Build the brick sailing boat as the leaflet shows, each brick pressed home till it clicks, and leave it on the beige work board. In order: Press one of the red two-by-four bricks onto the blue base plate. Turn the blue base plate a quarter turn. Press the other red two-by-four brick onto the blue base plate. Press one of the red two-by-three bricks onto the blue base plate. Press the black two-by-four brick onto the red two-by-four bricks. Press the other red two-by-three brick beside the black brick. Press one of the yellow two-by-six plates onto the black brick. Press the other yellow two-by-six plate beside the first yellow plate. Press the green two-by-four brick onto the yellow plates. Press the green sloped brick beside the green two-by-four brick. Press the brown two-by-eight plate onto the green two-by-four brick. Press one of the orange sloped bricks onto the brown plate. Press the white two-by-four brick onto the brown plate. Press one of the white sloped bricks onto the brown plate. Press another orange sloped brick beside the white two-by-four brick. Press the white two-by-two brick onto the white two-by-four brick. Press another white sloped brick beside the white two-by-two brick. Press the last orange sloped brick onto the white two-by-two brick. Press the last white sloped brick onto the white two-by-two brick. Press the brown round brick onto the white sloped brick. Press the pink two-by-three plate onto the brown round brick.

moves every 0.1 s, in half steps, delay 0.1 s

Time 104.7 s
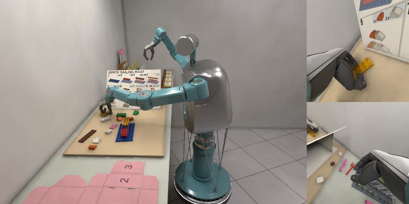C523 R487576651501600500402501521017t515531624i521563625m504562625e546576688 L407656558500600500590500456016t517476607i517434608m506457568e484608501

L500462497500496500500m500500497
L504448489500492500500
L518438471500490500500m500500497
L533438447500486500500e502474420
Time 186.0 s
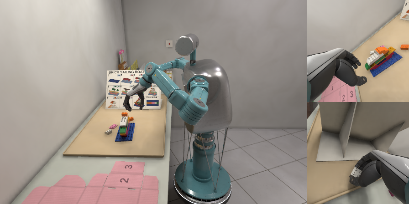C523 R485651632517597481426500432030t515525624i521570625m504569625e556597693 L472608477500600500600500507041t515481625i521426626m504425626e538589425

Rt500502499i501500500m500499499
Rt500508498i500497499m500497499
R501498502500500500500t501514497i500494499m500496499
R507476500t501515497i499492498m500495499
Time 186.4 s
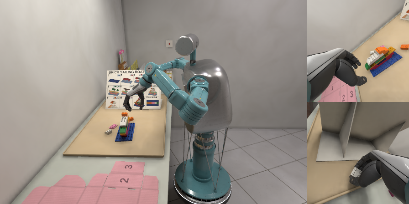C523 R485651632518597481426500432028t515526624i521569625m504569625e556598693 L472608477500600500600500507041t515481625i521426626m504425626e538589425

R518454497m500494498
R548450491t501511497
R577456486t500508498i500494499m500495499
R585468485t500509498
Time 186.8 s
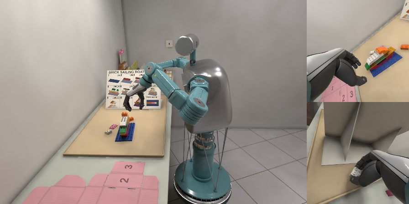C523 R492643631517597481426500433027t515526624i521568625m504568625e565594694 L472608477500600500600500507041t515481625i521426626m504425626e538589425

R573480487t501512497i500493498e564492501
R542490493t501513497i500492498e537502499 Le502498499
Rt501514497m501495498
Rt501512497i500494498
